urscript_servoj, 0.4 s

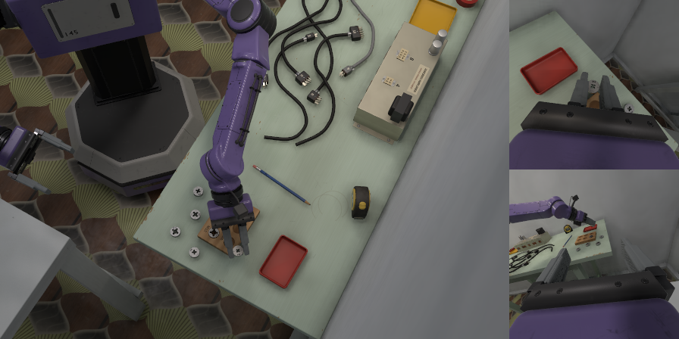R joints 129 84 42 134 97 -6 0, 502 -150 145, 67 74 -7, 73 -67 -14, 94. L joints 110 27 57 67 71 45 36, 774 194 71, 73 -4 -68, -7 -100 -1, 24. Torso joints 586. Camera 1107 116 1368, -36 12 -92, 28 96 1
servoj([2.2435, 1.4658, 0.7408, 2.3385, 1.6898, -0.1066, 0.0086]) # right
rq_move(0) # right
servoj([1.9208, 0.4656, 0.9949, 1.1670, 1.2395, 0.7805, 0.6249]) # left
rq_move(190) # left
set_torso([0.586])

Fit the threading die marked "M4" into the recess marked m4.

servoj([2.2437, 1.4664, 0.7409, 2.3377, 1.6877, -0.1052, 0.0102]) # right
servoj([2.0979, 0.7355, 0.8784, 1.6260, 0.9831, 0.8341, 0.8987]) # left
rq_move(206) # left
